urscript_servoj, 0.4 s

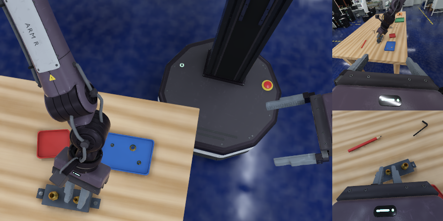R joints 49 56 -94 87 -6 -38 -76, 560 -318 55, 64 -12 -75, -19 -98 0, 22. L joints 61 71 -120 124 10 10 -149, 338 62 205, 30 -87 -39, -95 -24 -20, 110. Torso joints 871. Camera 546 -121 900, -27 -6 -96, -24 97 1
servoj([0.8497, 0.9729, -1.6439, 1.5211, -0.1064, -0.6635, -1.3307]) # right
rq_move(204) # right
servoj([1.0721, 1.2459, -2.0932, 2.1594, 0.1820, 0.1755, -2.6005]) # left
rq_move(0) # left
set_torso([0.871])

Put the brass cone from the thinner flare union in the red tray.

servoj([0.8491, 0.9712, -1.6433, 1.5191, -0.1084, -0.6629, -1.3295]) # right
rq_move(219) # right
